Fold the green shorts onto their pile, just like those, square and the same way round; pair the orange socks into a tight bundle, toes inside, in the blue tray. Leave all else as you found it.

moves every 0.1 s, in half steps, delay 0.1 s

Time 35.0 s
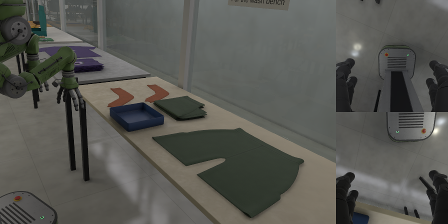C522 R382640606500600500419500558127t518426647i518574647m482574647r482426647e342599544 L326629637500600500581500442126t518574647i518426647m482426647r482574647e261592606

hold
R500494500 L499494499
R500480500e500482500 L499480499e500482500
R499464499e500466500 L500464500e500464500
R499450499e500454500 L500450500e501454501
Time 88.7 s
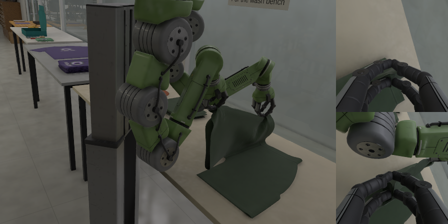C522 R549592506523575562587456521000t518496646i518505647m482508645r482493645e499605435 L620621565526590534592466520000t518504647i518495647m482492645r482507644e534597533

R502524494492494508500 L505506490504500502500
R502526492492496508500 L505506488504500502500
R503528488494496508500 L507506488504500502500
R507528486494496508500 L507508486506500502500
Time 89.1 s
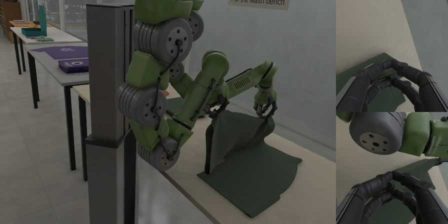C522 R550597504516579559588462527000t518496646i518505647m482508645r482493645e500605435 L621623563525590537593467519000t518504647i518495647m482492645r482507644e536597533

R511530479496496508500 L507510486506500504500
R513530475496494508500 L507510484506500504500
R516530471496494508500 L509510483506500504500
R518532469496496508500 L509510483506500504500
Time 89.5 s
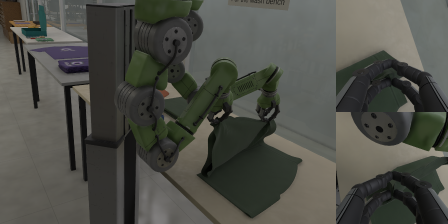C522 R553604500509582557589468532000t518496646i518505647m482508645r482492645e499605435 L623625560522589540593469517000t518504647i518495647m482492645r482507644e538597532

R520532467496496508500 L509512481506500504500
R522534465494494508500 L509512479506500504500
R522534465495494510500 L511514479506500504500
R522534465497496510500 L513514481508500504500
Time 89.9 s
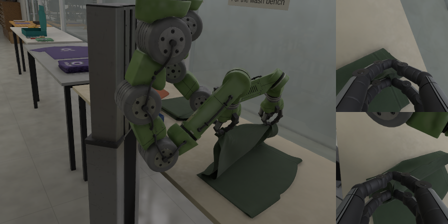C522 R558611493501583555590475536000t518496646i518505647m482508645r482492645e500605435 L626628556519587545594471516000t518504647i518495647m482492645r482507644e540597530

R520534467496496508500 L513516481508500504500
R518534469498496508500 L513516479506500504500
R518534469500496508500 L511516477506500504500
R518534469502496508500 L513518477506500504500
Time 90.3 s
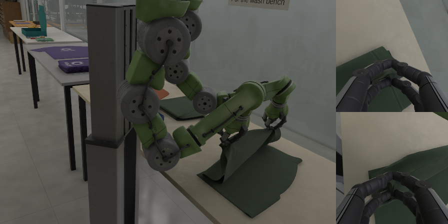C522 R562619486493584554590482539000t518496646i518505647m482508645r482492645e501604435 L629631552516586549595473515000t518504647i518495647m482492645r482507644e544597529

R516532471502496508500 L513518477506500504500
R516532471502496508500 L515518477506500504500
R516532471504498508500 L513518477506502504500
R516532471504498508500 L513518479506502504500
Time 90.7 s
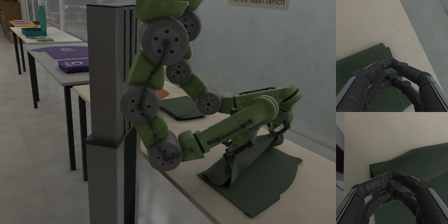C522 R566626480486582556590486542000t518496646i518505647m482508645r482492645e504604435 L632636548514583553596476513000t518504647i518495647m482492645r482507644e548597526

R516530473502498508500 L513518479506500504500
R514528473502498508500 L513518477506500502500
R515528475502498506500 L513518479504500502500
R513528475502496506500 L513518479504500504500
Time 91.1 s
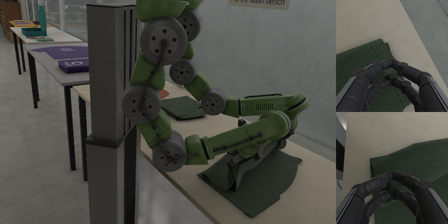C522 R570632475481579559590490543000t518496646i518505647m482508645r482492645e507604435 L635640543512581557597478512000t518504647i518495647m482492645r482507644e552596524

R513524477502496506500 L513516481504500504500
R513522479502498506500 L511516479504500502500
R511522481502500506500 L511516481504500502500
R509520481502498504500 L509514483504500502500
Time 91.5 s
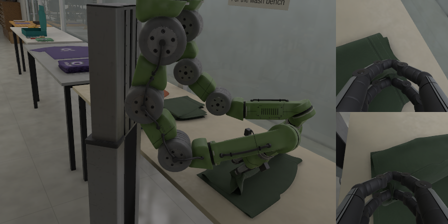C522 R573638470476576560589493545000t518496646i518505647m482508645r482492645e511603434 L638644539509580560597480512000t518504647i518495647m482492645r482507644e557595521

R507518482502498504500 L509512485504502502500
R507514486502498504500 L507512488
R504508492 L504506492502500500500
hold
